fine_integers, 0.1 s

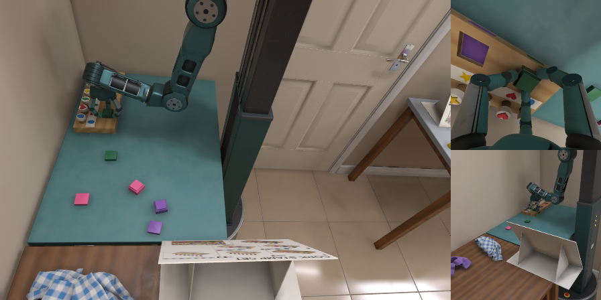R 414 -80 46, 0 1 -100, -7 100 1, 39, tips 0 -24 150, 26 15 152, -25 14 152. Base. Camera 129 788 919, -16 -62 -77, -99 5 16
41383,-7975,4638,-1068,31355,147,3870,0,-2411,15039,2607,1505,15151,-2489,1437,15166,0,0,0

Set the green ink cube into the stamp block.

41393,-7977,4464,-1065,31343,130,2444,0,-2311,15039,2207,1305,15051,-2089,1237,15066,-9,-6,5
